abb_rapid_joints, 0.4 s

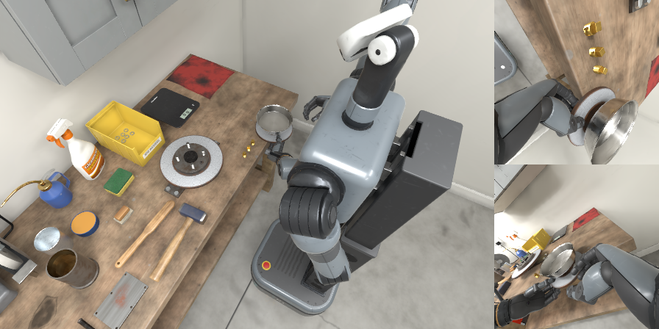R joints -45 115 -49 128 63 66 66, 220 -338 943, 22 91 -36, 95 -28 -13, 23, tips 17 27 124, 25 66 125, 6 66 125, -14 67 121. L joints -28 4 -65 107 -21 -34 154, 301 -202 886, 34 -94 0, -34 -13 93, 7, tips 17 -37 123, 25 -63 124, 6 -56 125, -13 -53 121. Torso joints 730. Camera 55 490 1827, 26 -47 -84, -87 -49 0
T_ROB_R: MoveAbsJ [-45.1,115.3,-48.9,128.3,63.2,65.8,65.7], vmax, fine, tool0;
T_ROB_R: g_MoveTo 22.6;
T_ROB_R: Set_thumb [17.2,27.2,124.0];
T_ROB_R: Set_index [25.2,66.2,125.1];
T_ROB_R: Set_middle [5.6,66.3,125.0];
T_ROB_R: Set_ring [-14.4,66.9,120.7];
T_ROB_L: MoveAbsJ [-27.6,4.0,-64.9,106.6,-21.4,-33.8,153.9], vmax, fine, tool0;
T_ROB_L: g_MoveTo 6.6;
T_ROB_L: Set_thumb [17.2,-36.6,122.9];
T_ROB_L: Set_index [25.0,-63.4,124.3];
T_ROB_L: Set_middle [5.6,-55.9,124.5];
T_ROB_L: Set_ring [-13.1,-53.4,121.3];
Set_torso [729.8];

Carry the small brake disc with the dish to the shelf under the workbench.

T_ROB_R: MoveAbsJ [-43.7,110.2,-46.9,125.5,63.0,55.7,94.6], vmax, fine, tool0;
T_ROB_R: Set_thumb [17.3,26.8,124.2];
T_ROB_R: Set_index [25.3,66.1,125.1];
T_ROB_R: Set_middle [5.6,66.2,125.0];
T_ROB_R: Set_ring [-14.7,67.2,120.6];
T_ROB_L: MoveAbsJ [-27.7,4.0,-65.0,106.6,-21.6,-33.7,153.9], vmax, fine, tool0;
T_ROB_L: g_MoveTo 0.0;
T_ROB_L: Set_thumb [16.6,-44.5,120.9];
T_ROB_L: Set_index [24.0,-57.2,122.5];
T_ROB_L: Set_middle [5.6,-51.2,122.6];
T_ROB_L: Set_ring [-13.2,-53.4,121.3];
